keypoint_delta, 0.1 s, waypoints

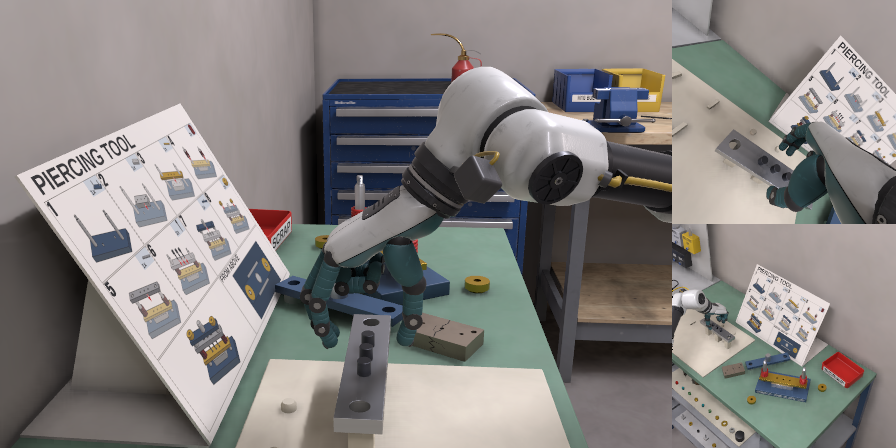R 24 293 567, 0 100 0, -99 0 10, 53, tips 15 12 125, 23 81 125, 6 81 126, -10 40 66, -21 39 60. Base. Camera 1263, -1 31 95, 100 2 0

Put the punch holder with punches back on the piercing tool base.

R498522500504500500496500500t500500500i500501500m500501500r500500499l500500500 B500500500
